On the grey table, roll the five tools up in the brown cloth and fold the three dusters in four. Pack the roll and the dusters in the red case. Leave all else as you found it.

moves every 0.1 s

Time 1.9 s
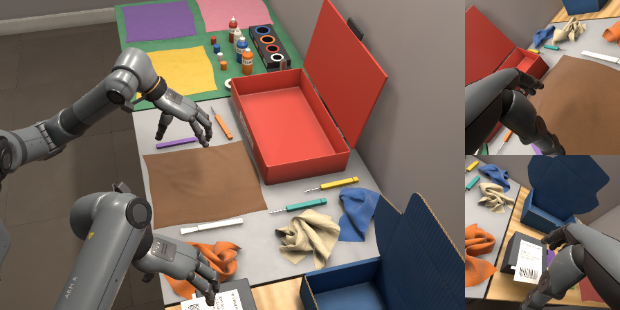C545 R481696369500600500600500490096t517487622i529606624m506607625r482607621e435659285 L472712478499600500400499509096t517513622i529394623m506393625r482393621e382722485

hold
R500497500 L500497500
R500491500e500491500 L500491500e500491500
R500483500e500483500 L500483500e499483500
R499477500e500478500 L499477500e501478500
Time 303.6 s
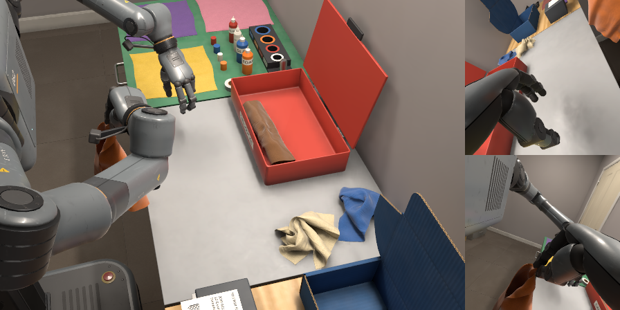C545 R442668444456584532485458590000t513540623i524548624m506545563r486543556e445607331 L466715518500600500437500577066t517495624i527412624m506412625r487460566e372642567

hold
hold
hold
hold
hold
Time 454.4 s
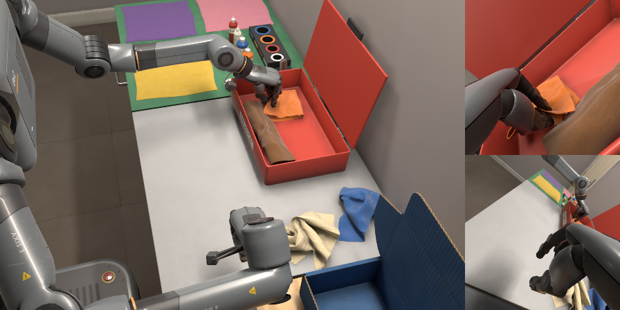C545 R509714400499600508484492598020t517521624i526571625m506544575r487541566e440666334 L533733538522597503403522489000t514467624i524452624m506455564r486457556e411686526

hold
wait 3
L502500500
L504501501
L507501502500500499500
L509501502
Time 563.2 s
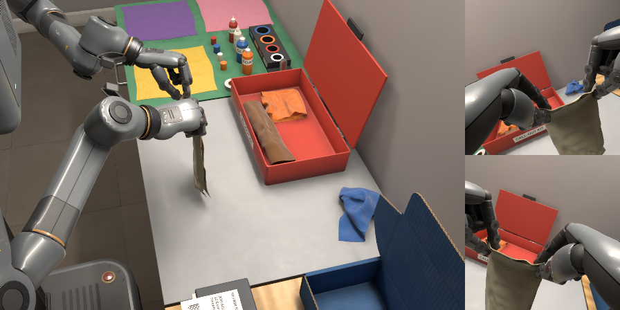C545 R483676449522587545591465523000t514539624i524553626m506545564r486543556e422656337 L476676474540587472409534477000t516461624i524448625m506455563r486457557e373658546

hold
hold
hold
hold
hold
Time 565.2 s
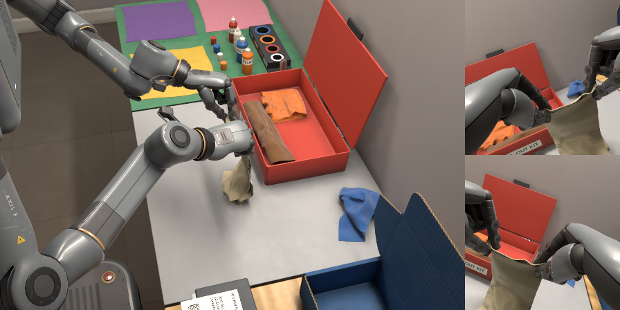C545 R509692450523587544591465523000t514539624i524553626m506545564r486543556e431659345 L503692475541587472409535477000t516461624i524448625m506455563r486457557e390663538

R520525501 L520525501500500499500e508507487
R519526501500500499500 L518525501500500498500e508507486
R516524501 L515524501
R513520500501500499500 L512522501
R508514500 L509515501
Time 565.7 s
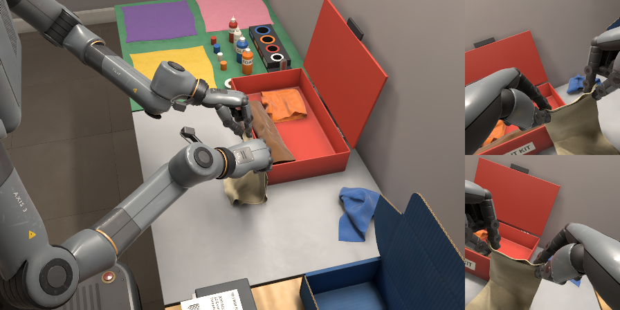C545 R519705451524586545590463523000t514539624i524553626m506545564r486543556e432664352 L512705476542586472410537477000t515461624i524448625m506455563r486457557e394667531

R504509500 L505509501
R502504500
hold
hold
L500500500
R500499500
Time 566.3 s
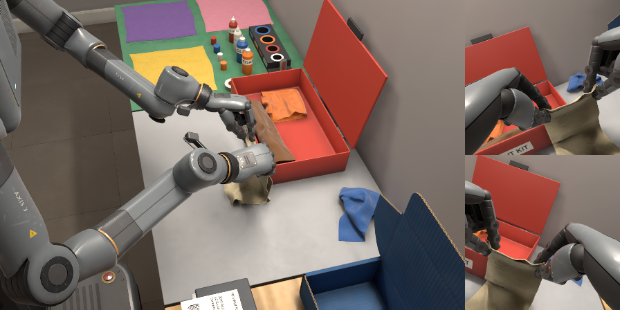C545 R520708451524586545590463523000t514539624i524553626m506545564r486543556e431665354 L514708476543586472410537477000t516461624i524448625m506455563r486457557e395667529

R499496499 L499497500
R498492499 L498492499
R497486497e505492491 L497486498
R497480495e506488487 L497480496501500500500
R498476491e506486484 L499475491
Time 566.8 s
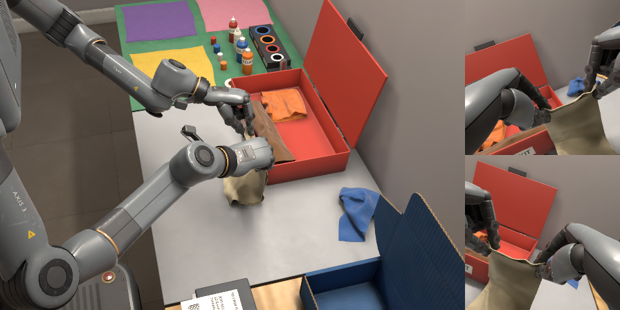C545 R519700449524586545590463523000t514539624i524553626m506545564r486543556e433662350 L513700474543586472410537477000t516461624i524448625m506455563r486457557e395666531

R501474486e505483481 L501474486
R504479480e504482480 L503480480500500500500
R507485475e501481480 L506486475
R509491472e499482481 L509491472
R510495471500500499500e498483483 L511493472
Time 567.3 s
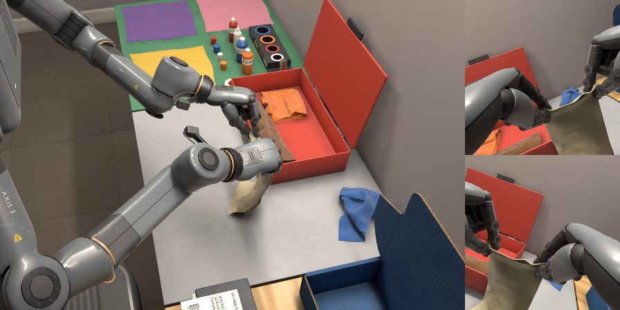C545 R522692436524586545590463523000t514539624i524553626m506545564r486543556e434652340 L516692462543586472410537477000t516461624i524448625m506455563r486457557e402665527

R512500472e496488488 L512500473
R515506475500500499500e497494494 L514506475500500499500
R518512482500500499500 L517512482500500498500
R520518490500500499500 L519517490500500498500
R520521499500500499500 L520521499
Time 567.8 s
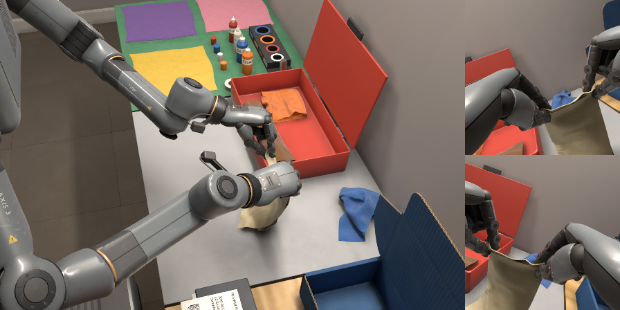C545 R532698427526585545589461523000t514539624i524553626m506545564r486543556e434650338 L525698451545585473411539477000t516461624i524448625m506455563r486457557e411666515

R518522505500500499500 L519522506500500499500e509498491
R515521508500500499500 L516521509500500499500e507498494
R512518508 L512518508500500499500e505499493
R508512505500501499500 L508512506e503499494
R505507503 L504508503e502499497
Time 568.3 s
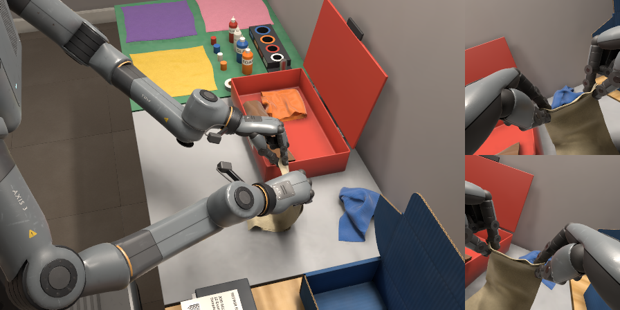C545 R539707430527585546589459523000t514539624i524553626m506545564r486543556e437658348 L533707455546585473411540477000t515461624i524448625m506455563r486457557e414665511

L501503501
L500501501
hold
hold
R497501500500501500500 L499501500500501499500
R494503500500502499500 L497502501500502499500
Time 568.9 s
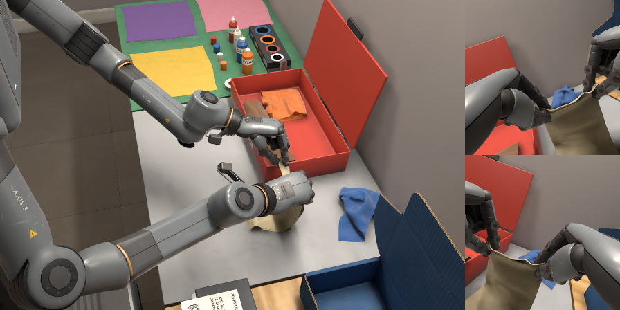C545 R539708430528585545589459522000t514539624i524553626m506545564r486543556e436659349 L533708455546584473412541478000t515461624i524448625m506455563r486457557e414665511

R490506500501504498500 L495505502501505498500
R485508500501507497500 L492507501501507498500
R481511500500508497500 L489511502500507497500
R480514500500507496500 L487513502500507496500
R481515500501506496500 L485516501500506496500
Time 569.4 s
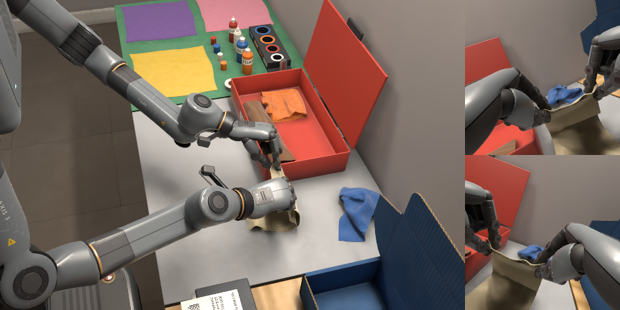C545 R531713430537583543588454512000t514539624i524553626m506545564r486543556e419671358 L528713456547583468412546488000t516461624i524448625m506455563r486457557e409668513

R482517499500505496500 L486517501500505496500
R484516499500504497500 L487516500500504496500e482510490
R486515499500503497500 L488515501500503497500e488506496
R487516499500502497500 L488517501500503498500e494502504
R486519500500502497500 L488520501500502498500e503496514
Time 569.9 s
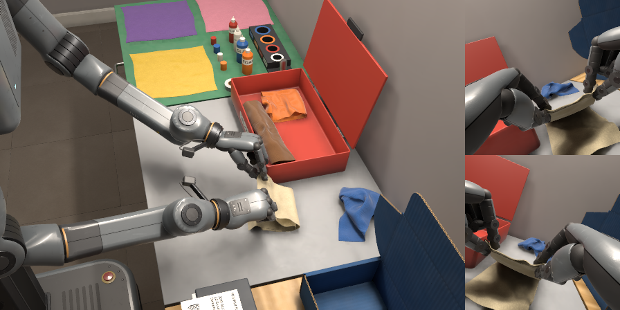C545 R523721430545580540586449505000t514539624i524553626m506545564r486543556e401678377 L521722456550580465414551495000t516461624i524448625m506455563r486457557e401672510

R487519500 L489519502500501498500e509491519
R488518500500501498500 L491515502500501497500
R491515499500501498500 L492512501
R494510499 L495508501
R497505499500500499500 L498505500
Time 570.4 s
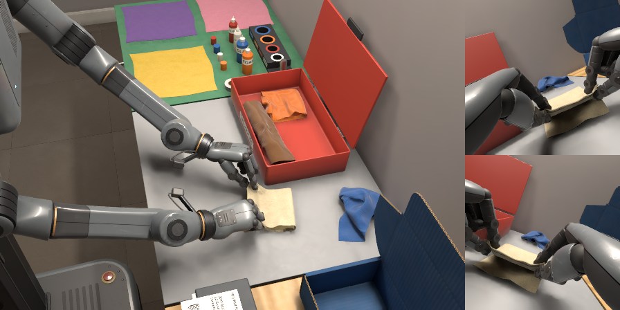C545 R517730430549578540584446504000t514539624i524553626m506545564r486543556e393678395 L516730456552578465416554496000t516461624i524448625m506455563r486457557e405669516

R499502499e499500500
hold
L500499501
L500499501500500499500
hold
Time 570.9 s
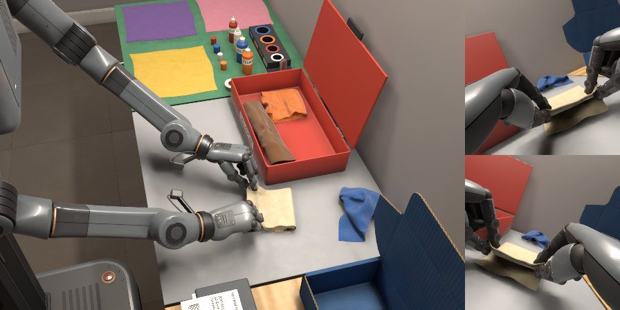C545 R517730430549578540584445504000t514539624i524553626m506545564r486543556e393678395 L516730456552578464416554496000t516461624i524448625m506455563r486457557e405669516

hold
R500502500 L500502500
R500505501 L500504501
R501506501 L501505501
R501505501 L501505501
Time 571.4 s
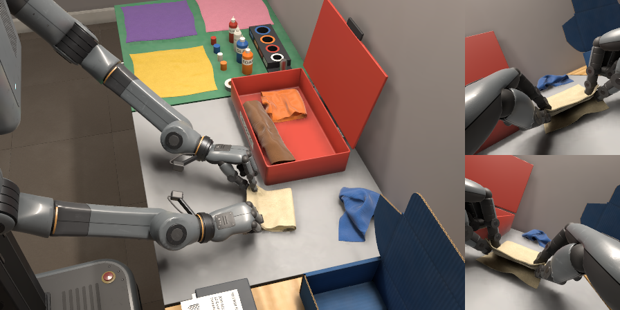C545 R517732430549578540584445504000t514539624i524553626m506545564r486543556e394678396 L516732456552577464416555496000t516461624i524448625m506455563r486457557e407668516

L500503500
hold
hold
L500500500
hold
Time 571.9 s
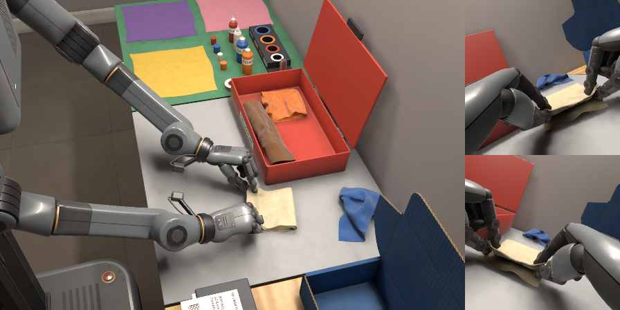C545 R517733430549578540584445504000t514539624i524553626m506545564r486543556e394678397 L516733456552577464416555496000t516461624i524448625m506455563r486457557e407668516

Lt502487496
Rt503507497i499493497m500499502r500499502e500500495 L500499500t502494498i500506498m500501503r500501502
R500499500t503493500i501507500m500500506r500499505 Lt502507499i501492500m500502507r500502506
Rt503483499i502519500m500498508r500500507 Lt501516500i501483500m500499508r500502508
Rt502482500i502520500m500499508r500500507 Lt501518500i502478500m500501507r500502507
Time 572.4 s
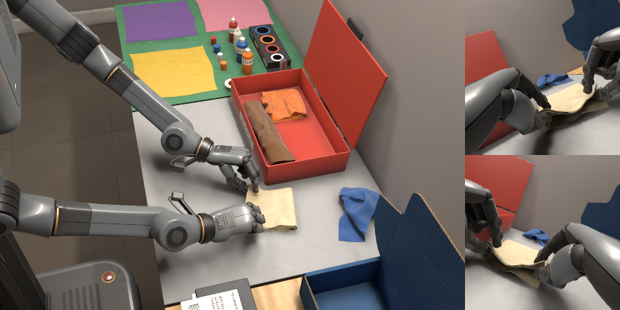C545 R517732430549578540584445504002t517533624i525560625m506544569r487542561e394678396 L516733456552577465416555496002t517467624i525441625m506456570r487460562e408668516

Ri501512499r500499505 Lt500512500i501487499m500500505r500500504
Rt499495500m500501503r500499503 Li500496499
Rt500499500r500499502 Lt500501500
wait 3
R499499500 L499499500
hold
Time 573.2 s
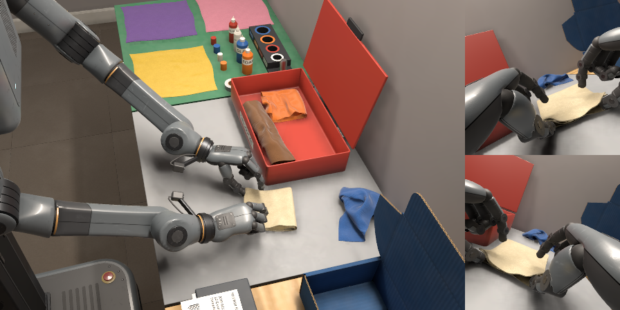C545 R517732430549578540584445504020t517522624i526572625m506544575r487540567e394678396 L516732456552577464416555496020t517479624i526428625m506456575r487460566e407668516

R498498500 L498498500
R498498500 L498498500
R497497500500500501500 L496497500500500501500
R495496500500500502500 L495496499500500502500
R493495500500500502500 L493496499500500502500
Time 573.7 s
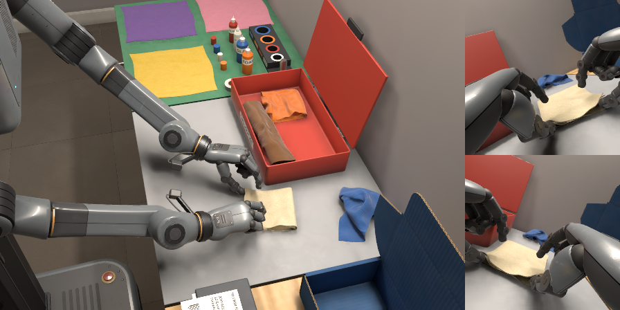C545 R515731430548578539585447504020t517521624i526572625m506544575r487540567e392678394 L514731456551578465415553496020t517479624i526428625m506456575r487460566e404669516

R491495499500500502500 L492495499500500502500
R491494499500500504500 L491493499500500504500
R492492500500500505500 L491491499500500505500e468517477
R493491500500500505500 L494489500500500503500e475512481
R494492500500500504500e499499480 L495489500500500503500e490503500
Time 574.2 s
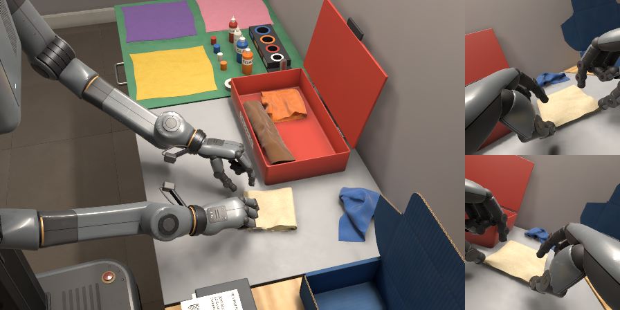C545 R511727430542582539588453504020t517521624i526572625m506544575r487540567e389678383 L510727455545581464412547496020t517479624i526428625m506456575r487460566e391675509

R495493500500500504500e500498483 L496492500500500504500e503495517
R496492501500500504500e502498481 L495495501500500505500e510491524
R497489501500500505500e506497476 L497490501500500505500
R497489500500500506500e508497474 L495491500501500506500
R498493499e506498484
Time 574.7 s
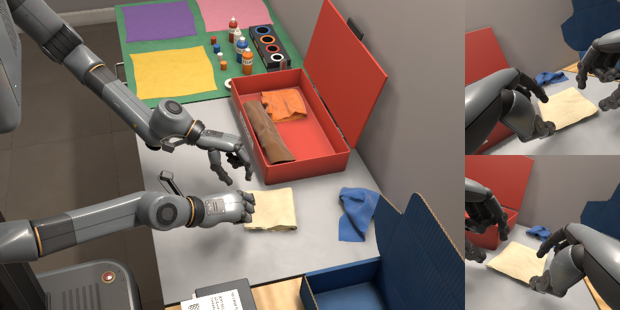C545 R508723430534585539592461503020t517521624i526572625m506544575r487540567e391676372 L507722455538585464408539496020t517479624i526428625m506456575r487460566e396670522

Re502499494 L499499500500500502500
L500499501
hold
L499500501
R501500501499500501500 L497499503500500499500
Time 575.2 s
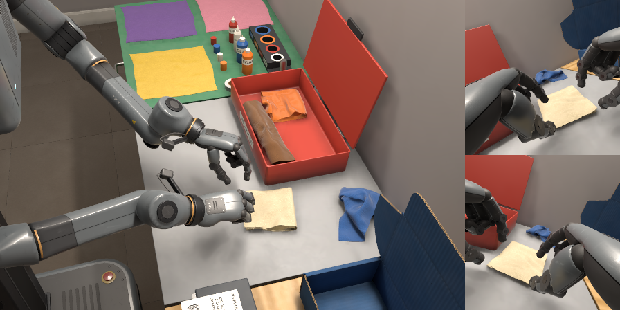C545 R508722430534586539592462503020t517521624i526572625m506544575r487540567e392676370 L506722456536586464407537496020t517479624i526428625m506456575r487460566e397669523

R504500502498501502500 L494498507501500499500
R507499504497502503500 L489496513501499498500
R509499507496503505500 L483495519502499497500
R512499509495504506500 L478494523502499497500
R514499509494505506500 L475494525502499496500e469497517
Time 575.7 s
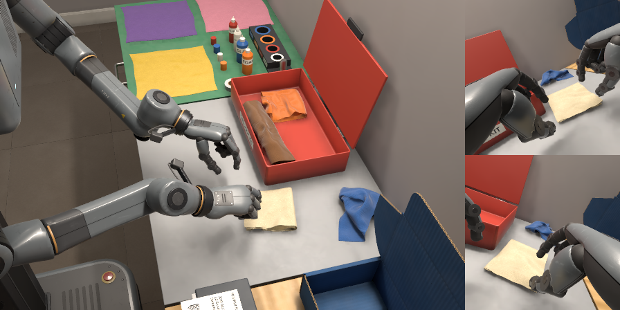C545 R512722432529590532595469501020t517521624i526572625m506544575r487540567e399677372 L499720464540585467409541496020t517479624i526428625m506456575r487460566e387669529

R514499509494505506500e524503510 L473495525502499496500e465497514
R514499510494505507500e528501507 L472497524502499496500e461499508
R515499509494506507500e529501510 L470499522502498496500e457500501
R516499509493505507500e528500514 L470500521502496495500e454501494
R516500511493504507500e531498513 L469500521502495495500
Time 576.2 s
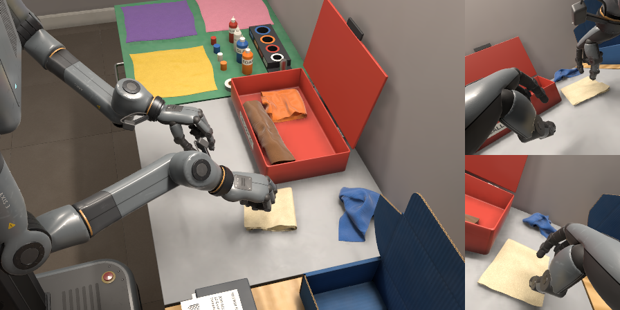C545 R520722437519596518598481495020t517521624i526572625m506544575r487540567e413678378 L483718477548583472413549494020t517479624i526428625m506456575r487460566e365669532

R517501512494504507500e535495511 L468501520502494495500
R518503512494504508500e534494513 L468503519502494496500
R518505512494504508500e535492515 L467504517501495496500
R516507512495504508500e534490513 L467504517501495495500
R514509509495503507500e531488511 L467503516501494495500
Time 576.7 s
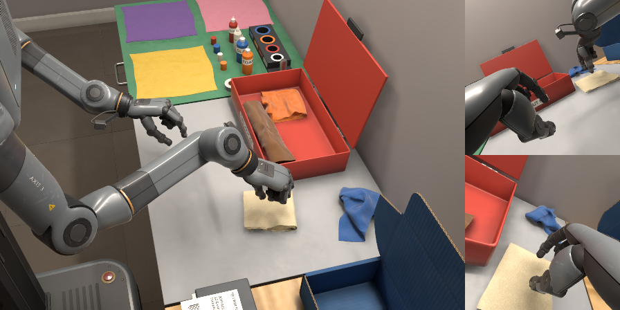C545 R529725443506600506599495489020t517521624i526572625m506544575r487540567e432674385 L465719487558579481419557488020t517479624i526428625m506456575r487460566e346662533

R509511506495502506500e524490509 L466504514501494496500
R505512502497502504500e515493507 L466504512502495496500
R502514500499501502500e507496505 L469505510502496496500
R500515500e502499504 L474505508501496496500
R500512500500500500500e500500503 L482505505
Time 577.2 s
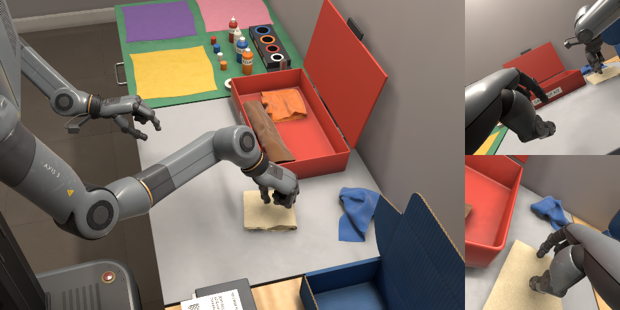C545 R531732445499600500599501486020t517521624i526572625m506544575r487540567e440671389 L448720494566574489425564482020t517479624i526428625m506456575r487460566e338654538

R500507500e500500502 L489503503501499499500
R500503501e500500501
L499501501500499500500
hold
hold
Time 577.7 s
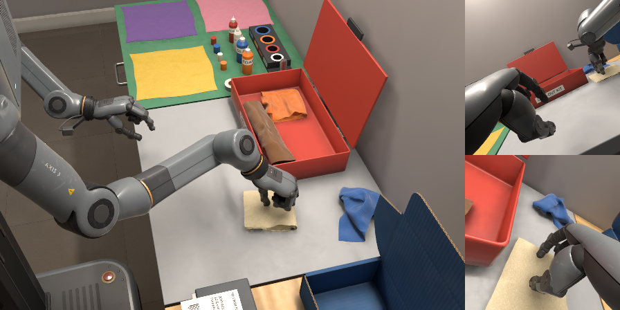C545 R531734445499600500599501486020t517521624i526572625m506544575r487540567e440671390 L445721495567574491426564481020t517479624i526428625m506456575r487460566e336653538

R500500499
R500501499
R500502500
R500502500
R500501500
R500502500
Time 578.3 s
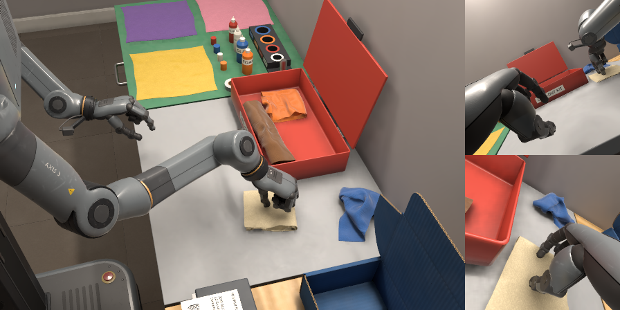C545 R532735445499600500599501486020t517521624i526572625m506544575r487540567e440671390 L445721495567574491426564481020t517479624i526428625m506456575r487460566e336653538

R500502500
R500501500
R500502500
Ri500499501
R500502500
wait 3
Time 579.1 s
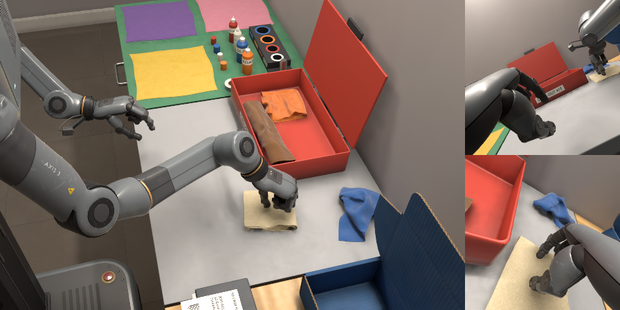C545 R532735445500600500599500486020t517521624i526570625m506544575r487540567e440671390 L445721495567574491426564481020t517479624i526428625m506456575r487460566e336653538

R499502500i500501500
R496502499
R492503498
R485502497500499500500
R479502497500498501500
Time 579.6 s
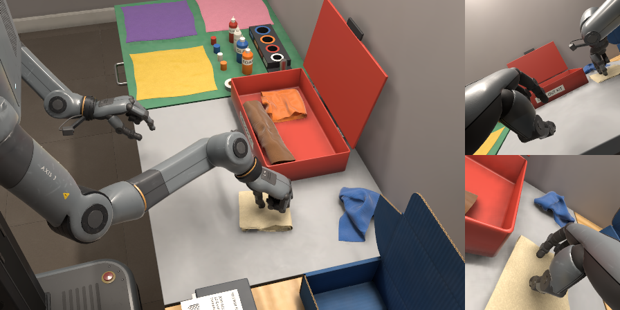C545 R527735444500600500599500487020t517522624i526572625m506544575r487540567e437672388 L445721495567574490426564481020t517479624i526428625m506456575r487460566e336653538

R474503497500498501500
R471503498499498501500i500499499
R470502498499498501500
R470503499500498500500
R471502500500498500500t499500500
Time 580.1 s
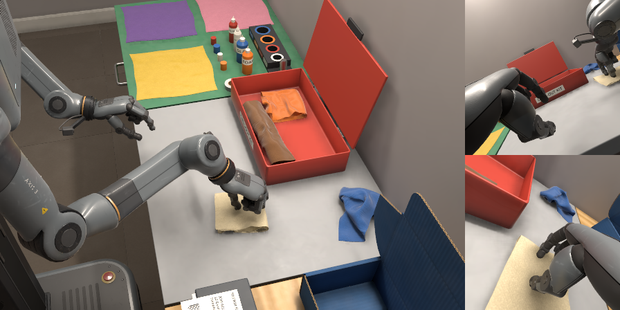C545 R512736443500600500600500491019t517522624i526571624m506544575r487540567e426676381 L445721495567574490426564481020t517479624i526428625m506456575r487460566e336653538

R470502501500497501500t499499500
R470503502500497501500
R471502504499497501500
R471502507499497501500t500498500
R472502509500497500500i500499501
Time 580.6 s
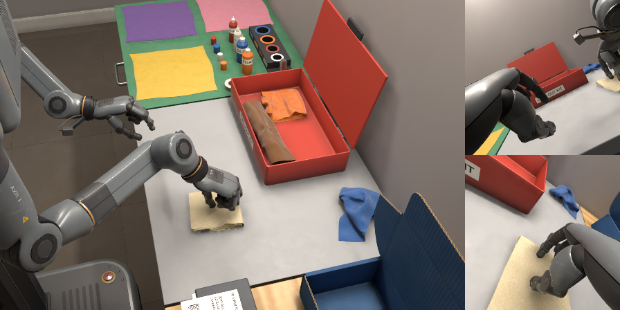C545 R496736446500600500600500496020t516522623i526571624m506544575r487540567e416678377 L445721495567574491426564481020t517479624i526428625m506456575r487460566e336653538

R472502511500497500500
R473502512500497501500t501503500i500498500r500500499
R473503514500497501500t501508499i499494498m500500497r500500497
R473503514500497501500t501506499i500495499
R473502513500497501500i500498500m500500497r500500497
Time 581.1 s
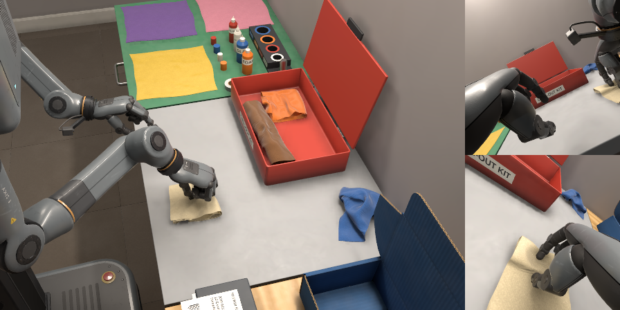C545 R482736453500600500600500502012t517528622i525567624m506544572r487540564e408678377 L445721495567574491426564481020t517479624i526428625m506456575r487460566e336653538

R473502511500497500500t500499500i500501500m500500497
R472502509500497500500i500501500m500500498
R470502507500497501500t500498501m500499500
R470502504r500500501
R471502501i500500501m500500502
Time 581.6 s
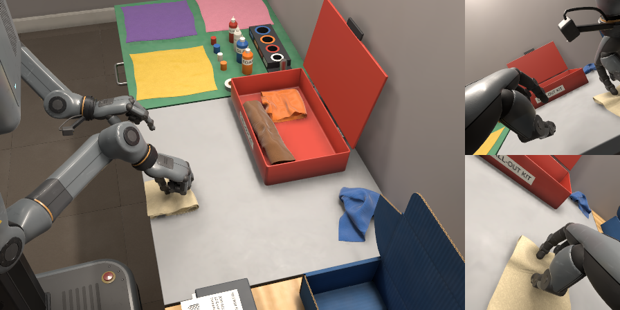C545 R467736456500600501600500506013t517527623i526569624m506543571r487540563e400678376 L445721495567574491426564481020t517479624i526428625m506456575r487460566e336653538

R474502500
R477503499r500500501
R484503498m500500501
R490502498m500500501r500500501
Rr500500501
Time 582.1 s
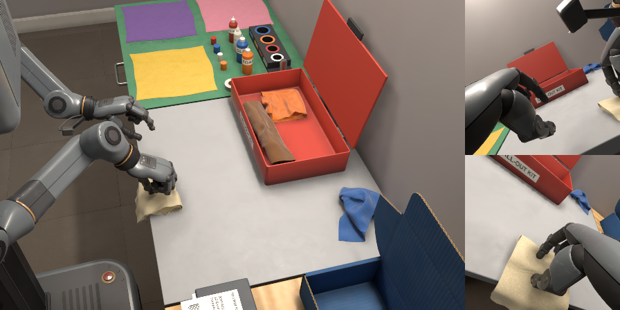C545 R458735456500600501600500506014t517526623i526570625m506544573r487540565e393677374 L445721495567574491426564481020t517479624i526428625m506456575r487460566e336653538

R498503499m500500501
hold
hold
hold
hold
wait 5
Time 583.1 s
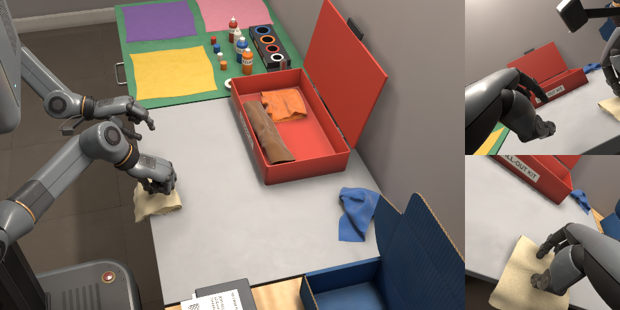C545 R458735456500600501600500506014t517526623i526570625m506544574r487540565e393677374 L445721495567574491426564481020t517479624i526428625m506456575r487460566e336653538

R501502500
R504502502
R508502504
R511502506t500501500
R514502508i500501500
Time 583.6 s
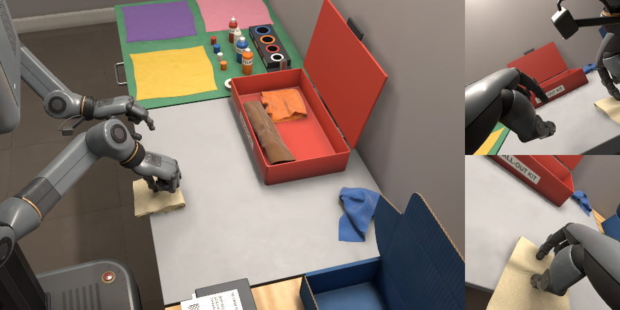C545 R462735458499600501600501507014t517526623i525567625m506544574r487540565e395678376 L445721495567574491426564481020t517479624i526428625m506456575r487460566e336653538

R516502509
R517501509i500501500
R516501509
R516502509
R516502509
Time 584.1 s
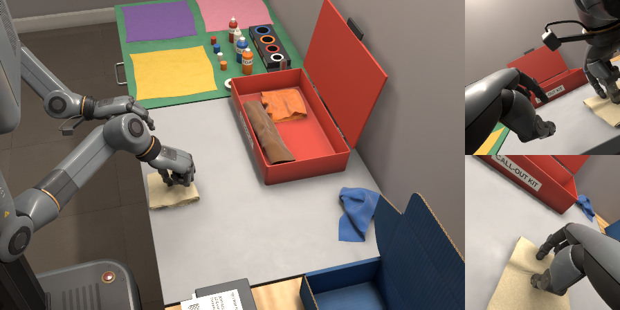C545 R470735463499600500600501507013t516526623i525567624m506544574r487540565e401679382 L445721495567574491426564481020t517479624i526428625m506456575r487460566e336653538

R516501508
R516501508
R516502509
R516502509
R515501509
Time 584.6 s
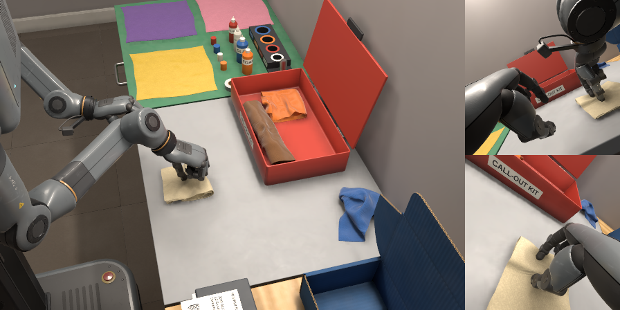C545 R479735468499600500600501507013t516526623i525567624m506544574r487540565e408679389 L445721495567574491426564481020t517479624i526428625m506456575r487460566e336653538

R516501509
R516501509
R515501508
R514502507
R511501506
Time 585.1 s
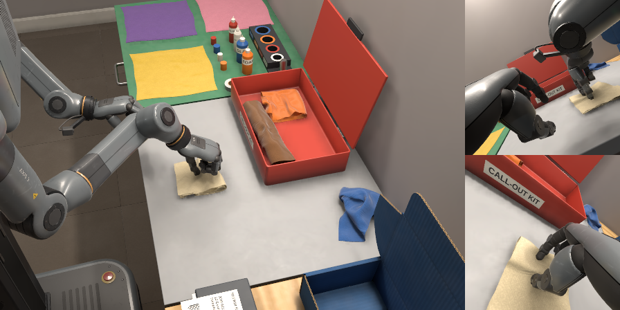C545 R486735473499600500600501506013t516526623i525567624m506544574r487540565e414678395 L445721495567574491426564481020t517479624i526428625m506456575r487460566e336653538

R508501504
R505502503
hold
hold
hold
R499502498
